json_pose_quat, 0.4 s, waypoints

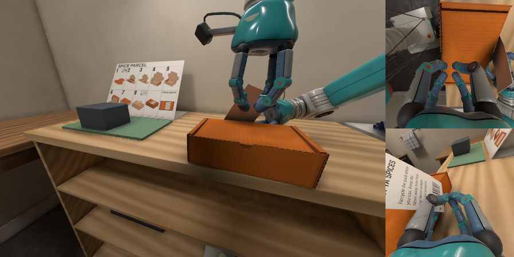R 550 -111 60, -11 97 -21, 47 -13 -87, 0, tips 0 -6 123, 7 0 124, 0 5 123, -35 0 122. L 397 -73 128, 1 0 -100, 85 52 1, 17, tips 0 15 123, 15 0 123, 0 -15 123, -15 0 123. Base. Camera 171 8 161, 94 8 -33, 9 -100 0
{"right": {"position": [0.550, -0.111, 0.060], "rotation": [0.619, -0.744, -0.225, -0.112], "gripper": 0.000, "thumb": [0.000, -0.006, 0.123], "index": [0.007, 0.000, 0.124], "middle": [0.000, 0.005, 0.123], "ring": [-0.035, 0.000, 0.122]}, "left": {"position": [0.397, -0.073, 0.128], "rotation": [0.007, 0.487, 0.873, 0.003], "gripper": 0.017, "thumb": [0.000, 0.015, 0.123], "index": [0.015, 0.000, 0.123], "middle": [0.000, -0.015, 0.123], "ring": [-0.015, 0.000, 0.123]}, "base": [0.000, 0.000, 0.000]}

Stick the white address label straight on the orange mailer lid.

{"right": {"position": [0.550, -0.111, 0.061], "rotation": [0.618, -0.745, -0.225, -0.115], "thumb": [0.000, 0.005, 0.117], "index": [-0.009, 0.000, 0.113], "middle": [0.000, -0.011, 0.114], "ring": [-0.023, 0.000, 0.120]}, "left": {"position": [0.397, -0.073, 0.127]}, "base": [0.001, 0.000, -0.001]}
